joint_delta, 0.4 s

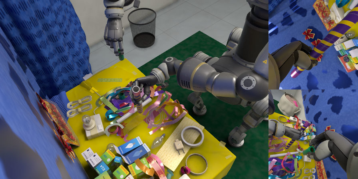R joints 74 48 -31 112 69 -79 -8, 669 -187 350, 3 -2 -100, 64 76 1, 18, tips 13 23 104, 20 53 105, 5 54 105, -9 36 47, -18 35 43. L joints 82 9 -95 84 -39 -84 25, 718 -41 219, 77 62 -17, -64 76 -13, 0, tips 12 -32 103, 19 -45 103, 4 -43 104, -8 -37 47, -18 -35 43. Torso joints 121. Camera 950 385 879, -30 -56 -77, -80 59 -11

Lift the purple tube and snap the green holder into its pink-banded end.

R620376438411503442457485t501517494i499494498m500489495r500500500l500500500 L504486448433437479440500t501489496i499506498m500503498r500501500l500500500
